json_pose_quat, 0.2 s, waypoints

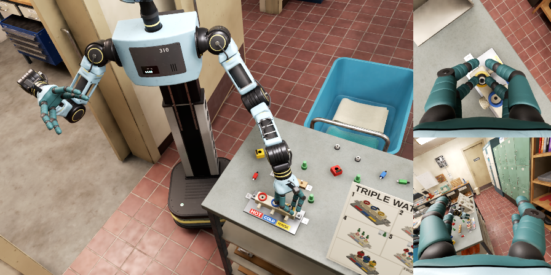R 474 -214 1408, 65 75 -7, 69 -63 -35, 112, tips 19 -66 131, 19 66 131, -19 66 131, -19 -66 131. L 586 458 955, 43 20 -88, 40 -92 -1, 9, tips 19 12 131, 19 -12 131, -19 -13 131, -19 13 131. Base. Camera 1210 337 2080, -65 -13 -75, -3 99 -15
{"right": {"position": [0.474, -0.214, 1.408], "rotation": [0.388, -0.709, -0.182, -0.560], "gripper": 0.112, "thumb": [0.019, -0.066, 0.131], "index": [0.019, 0.066, 0.131], "middle": [-0.019, 0.066, 0.131], "ring": [-0.019, -0.066, 0.131]}, "left": {"position": [0.586, 0.458, 0.955], "rotation": [0.053, -0.949, -0.198, -0.239], "gripper": 0.009, "thumb": [0.019, 0.012, 0.131], "index": [0.019, -0.012, 0.131], "middle": [-0.019, -0.013, 0.131], "ring": [-0.019, 0.013, 0.131]}, "base": [0.000, 0.000, 0.000]}

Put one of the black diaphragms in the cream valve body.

{"left": {"position": [0.586, 0.458, 0.952], "gripper": 0.022, "thumb": [0.019, 0.020, 0.131], "index": [0.019, -0.020, 0.131], "middle": [-0.019, -0.015, 0.129], "ring": [-0.019, 0.014, 0.129]}}
